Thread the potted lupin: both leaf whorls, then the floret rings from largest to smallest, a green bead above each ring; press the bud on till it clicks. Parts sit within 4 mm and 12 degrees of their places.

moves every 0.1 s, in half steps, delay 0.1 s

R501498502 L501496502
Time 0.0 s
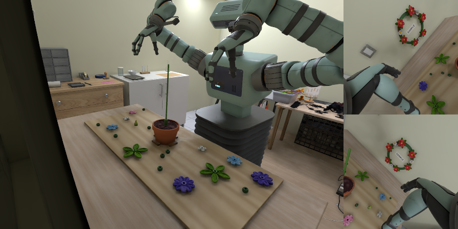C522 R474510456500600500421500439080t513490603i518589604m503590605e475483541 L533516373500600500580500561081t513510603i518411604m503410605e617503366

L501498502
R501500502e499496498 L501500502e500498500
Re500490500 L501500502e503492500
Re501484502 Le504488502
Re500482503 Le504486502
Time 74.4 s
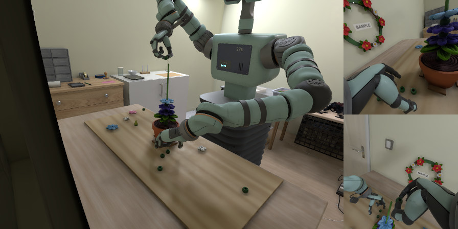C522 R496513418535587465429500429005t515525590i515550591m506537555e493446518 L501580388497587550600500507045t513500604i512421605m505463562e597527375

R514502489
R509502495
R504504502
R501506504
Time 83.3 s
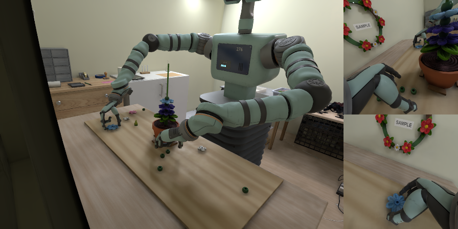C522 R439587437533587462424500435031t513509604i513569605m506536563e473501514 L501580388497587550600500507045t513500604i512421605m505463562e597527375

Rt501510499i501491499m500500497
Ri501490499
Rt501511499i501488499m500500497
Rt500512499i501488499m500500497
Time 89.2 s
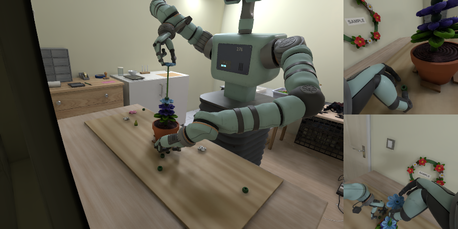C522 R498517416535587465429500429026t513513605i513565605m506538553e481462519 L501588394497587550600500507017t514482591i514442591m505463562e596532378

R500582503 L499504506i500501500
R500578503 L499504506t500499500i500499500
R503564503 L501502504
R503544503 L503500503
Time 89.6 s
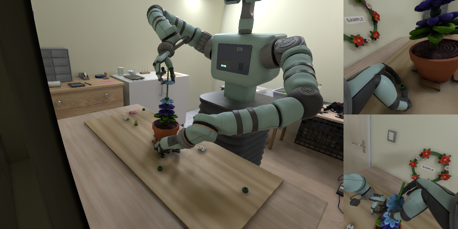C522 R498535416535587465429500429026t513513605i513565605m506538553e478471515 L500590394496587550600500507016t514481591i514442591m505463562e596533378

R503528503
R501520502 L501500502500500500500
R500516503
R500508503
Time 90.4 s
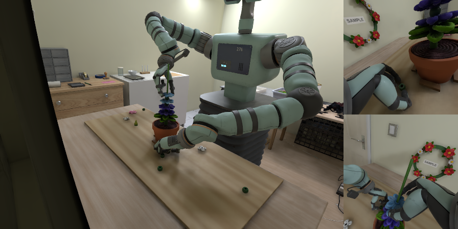C522 R498542417535587465429500429025t513513605i513565605m506538553e477476514 L500590394496587550600500507015t514480591i514441591m505463562e596533378

hold
hold
hold
Rt501508499
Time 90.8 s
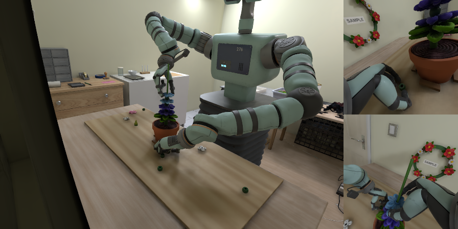C522 R498542417535587465429500429026t513513605i512565605m506538553e477476514 L500590394496587550600500507015t514480591i514441591m505463562e596533378

hold
hold
Lm500500501
hold
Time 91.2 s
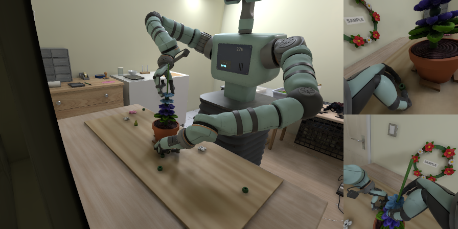C522 R498542417535587465429500429026t514513605i512565605m506538553e477476514 L500590394496587550600500507015t514480591i514441591m505463562e596533378

hold
Rt499508499
hold
hold
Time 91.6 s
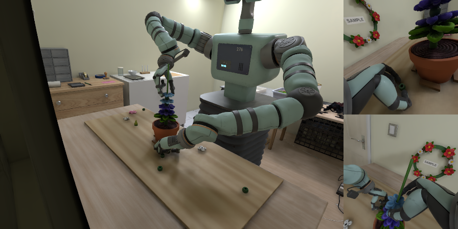C522 R498542417535587465429500429026t513513605i512565605m506538553e477476514 L500590394496587550600500507015t514480591i514441591m505464563e596533378

hold
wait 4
Ri501493499
Lm499500500
hold
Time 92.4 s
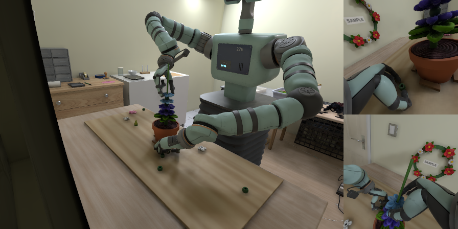C522 R498542417535587465429500429026t513513605i512566605m506538553e477476514 L500590394496587550600500507015t514480591i514441591m505464563e596533378

Ri501491499
Rt499509499i501490499
Rt500512498i502488498
Lm501499501
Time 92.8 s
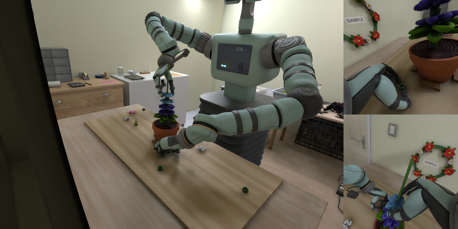C522 R498542417535587465429500429026t512513604i513566605m506538553e477476514 L500590394496587550600500507015t514480591i514441591m504464562e596533378

hold
Rt500511499i500490499
Rt500510499i500491499
Rt500505500i500495500 Lt501495500i501505500
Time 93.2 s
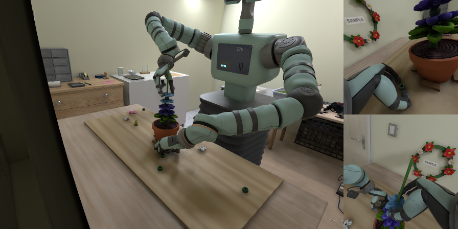C522 R498542417535587465429500429025t512514604i513565605m506538553e477476514 L500590394496587550600500507016t514480591i514441591m505463563e596533378

R501500502t500499500i501500500 L503500500m500501500
Ri501500500
Rt500498500i500501500 Li500505500
R496496508t500498500i500502500 Li500505500
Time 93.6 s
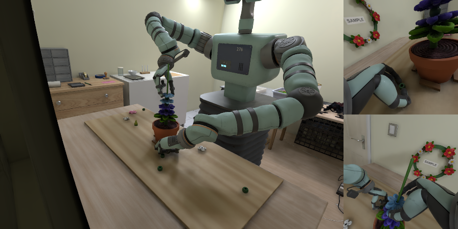C522 R498542417535587465429500429028t512512605i514567605m506538553e477476514 L500590394496587550600500507009t515476591i515446591m505464562e596533378

R487494516t500498500i500502500 Lt500498500i500504500
R473494530t501492500i500509500m500499504 Lt499500500i500501500
R460494546t501489500i500511500m500499506e492486548 Lt500499499i500502499m500500499
R459502554t501491500i500508500m500498506e492492550 L503492503t500498498i501503498m500500497
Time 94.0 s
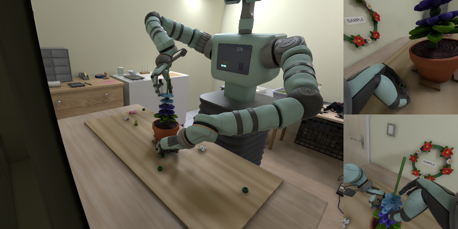C522 R493541421535587465429500429035t512507605i513573606m506537554e475475521 L500590394496587550600500507007t514475591i515449592m505464562e596533378

R469518554i499504500m500500505e488512549 L503478503
R480540555m500500504 L503452503t501497499i501504499m500500497
R489560559 L503426503t500499500i500502500m500500497
R493570560 L505408506500496500500e509442477
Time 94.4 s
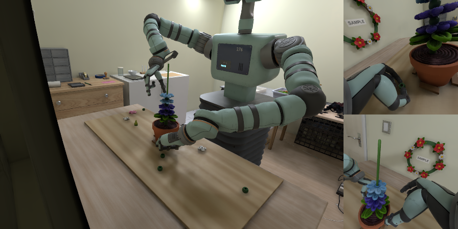C522 R487548433535587464429499429045t513500605i513579606m506536561e472481532 L501583394496587550600500507005t515474590i516450591m505464559e597527375

R494572559 L508398509500490500500i500502499m500499498e515432475
R494572559 L510396512501486502500t500498499i500503498e518430478
R495574561e495572553 L511396514503484500500t501497499i501504498
R496570558e500578560 L510394515502482499500m500500499
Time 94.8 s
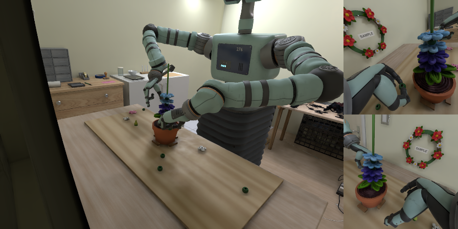C522 R485564446535587465429499429045t513500605i512579606m506536562e470494543 L502562396492587549599501516006t515475590i515450592m505463557e602511370

R495564553m500500501e506572555 L509396514500482500500t501496499
R496550542e510560546 L509396514500482500500t500496499m500500498
R499536530e509546534 L508398516502482499500
R498520517e507528521 L507398521502482499500
